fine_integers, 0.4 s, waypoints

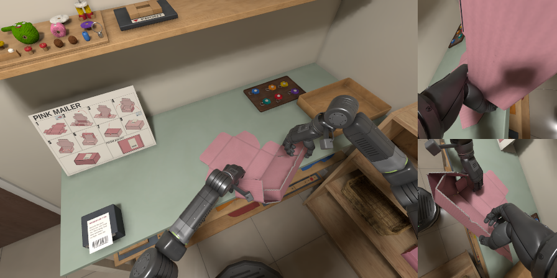R 459 -262 1016, -21 -22 -95, 66 69 -30, 34, tips 15 22 124, 21 71 125, 4 72 125, -12 71 121, -28 74 109. L 491 -45 837, 1 -1 -100, -65 76 -2, 60, tips 15 -10 125, 21 -86 125, 4 -84 125, -12 -85 122, -28 -87 109. Base. Camera 169 130 1640, 58 -13 -80, -28 -96 -4
45904,-26219,101568,-11157,-27781,4309,3405,1528,2243,12449,2097,7116,12517,380,7179,12506,-1248,7133,12116,-2754,7408,10931,49064,-4455,83661,-10921,29382,-276,6027,1539,-951,12455,2107,-8585,12516,411,-8370,12505,-1246,-8497,12174,-2769,-8677,10889,0,0,0

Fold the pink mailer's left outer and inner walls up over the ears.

45865,-26339,100645,-11185,-27723,4283,3410,1539,2212,12455,2095,7087,12528,378,7176,12462,-1253,7151,12121,-2754,7417,10932,48927,-4398,83070,-10964,29457,3,4939,1539,-1712,12406,2107,-8333,12534,405,-7915,12492,-1244,-7798,12175,-2766,-8025,10894,-5,-4,-2
